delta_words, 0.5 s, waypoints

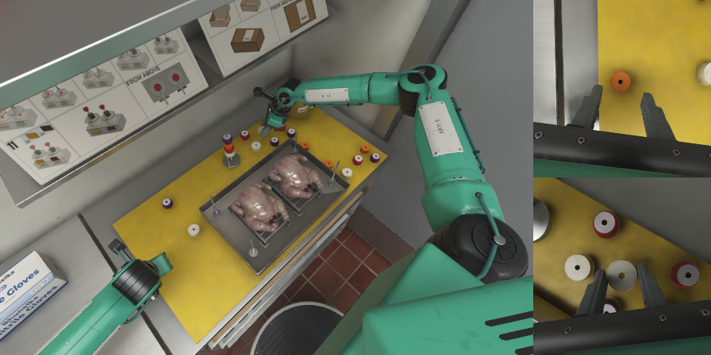R -13 801 698, -42 91 5, 12 0 99, 38. L -314 778 183, -23 91 35, 83 0 55, 48. Base. Camera 856, 0 86 52, 100 0 0

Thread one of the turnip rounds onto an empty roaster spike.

R left 30 up 50 near 110 tipaway 0 close 6 L up 1 near 1 B500500500
